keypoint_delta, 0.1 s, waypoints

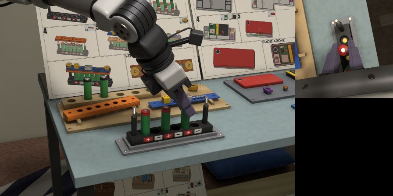R 85 369 772, 48 86 18, 34 1 -94, 17. Base. Camera 438, 1 41 91, 100 -1 0

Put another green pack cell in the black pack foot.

R500503500494500516506500484 B500500500
